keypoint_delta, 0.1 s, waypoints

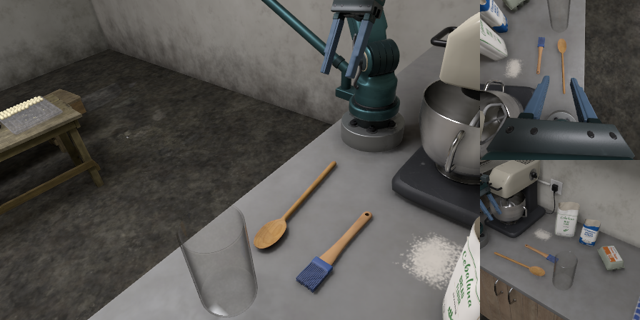R 144 286 621, -36 83 -43, -69 7 72, 43. Camera 1447, -9 60 79, 99 14 0

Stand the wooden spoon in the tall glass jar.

R488539474508515518507509518
